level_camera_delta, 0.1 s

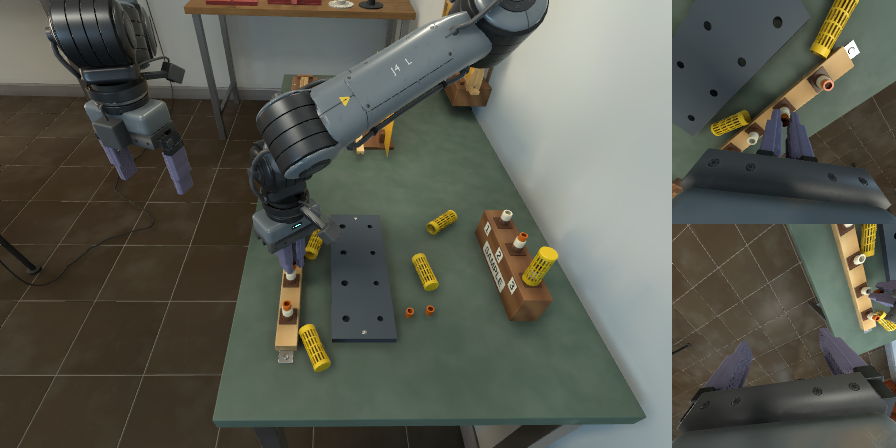R -274 355 448, 0 100 0, 95 0 -31, 94. L -64 493 394, 0 100 -1, -77 0 -63, 12. Base. Camera 576, 2 71 70, 100 -3 0

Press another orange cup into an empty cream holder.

R501500500500500500500 L495502503500501500488 B500500500
